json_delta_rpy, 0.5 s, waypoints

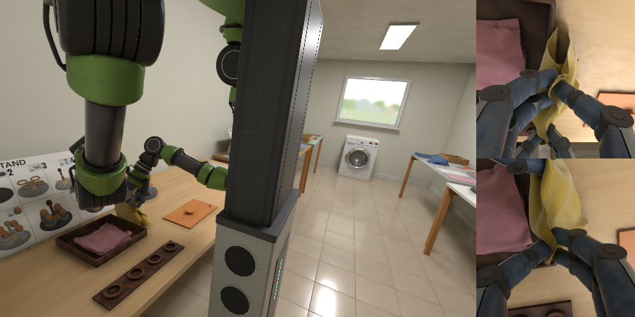R 416 -123 943, 23 -9 -97, -5 -100 8, 0, tips 0 -11 146, 12 3 147, -12 2 147. L 504 -124 940, -22 -9 -97, 3 -100 9, 0, tips 0 5 145, 12 -6 147, -12 -4 148. Base. Camera -232 464 1381, 37 -89 -26, -91 -41 11

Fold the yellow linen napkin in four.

{"right": {"position": {"x": -0.4, "y": 44.0, "z": -13.6}, "rotation": {"roll": -4.3, "pitch": 0.1, "yaw": -0.1}, "thumb": {"thumb_x": 0.0, "thumb_y": 12.3, "thumb_z": -5.1}, "index": {"index_x": 0.0, "index_y": -10.3, "index_z": -5.1}, "middle": {"middle_x": 0.0, "middle_y": -10.0, "middle_z": -4.4}}, "left": {"position": {"x": -0.3, "y": 44.5, "z": -13.1}, "rotation": {"roll": -4.1, "pitch": 0.2, "yaw": 0.0}, "thumb": {"thumb_x": 0.0, "thumb_y": -11.3, "thumb_z": -5.2}, "index": {"index_x": 0.0, "index_y": 10.3, "index_z": -4.3}, "middle": {"middle_x": 0.0, "middle_y": 11.4, "middle_z": -5.3}}, "base": {"forward": 0.0, "left": -0.1, "turn_left": 0.0}}
